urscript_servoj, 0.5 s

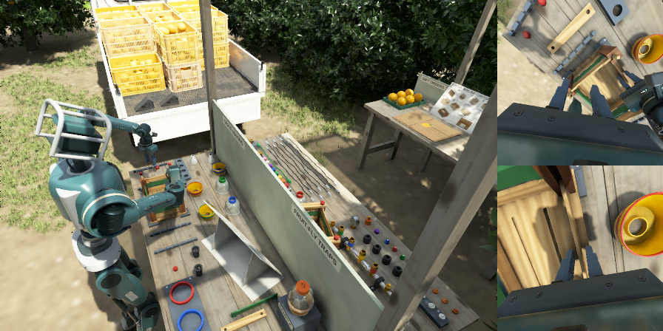R joints 69 -13 -100 54 -102 63 -8, 445 168 46, 3 20 -98, 98 -21 -1, 22. L joints 113 71 -121 118 -88 78 -114, 387 328 215, 0 0 -100, 37 -93 0, 40. Torso joints 491. Base. Camera -19 -1171 1297, 47 64 -61, 81 -59 0
servoj([1.2025, -0.2346, -1.7442, 0.9345, -1.7781, 1.1003, -0.1359]) # right
rq_move(204) # right
servoj([1.9732, 1.2449, -2.1155, 2.0519, -1.5382, 1.3688, -1.9917]) # left
rq_move(163) # left
set_torso([0.491])
set_base([0.000, 0.000, 0.0000])

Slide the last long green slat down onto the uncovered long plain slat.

servoj([1.3883, -0.1368, -1.6479, 1.1805, -1.7086, 1.2542, -0.0071]) # right
rq_move(218) # right
servoj([1.9734, 1.2443, -2.1154, 2.0523, -1.5382, 1.3690, -1.9908]) # left
set_base([0.000, 0.000, 0.0001])
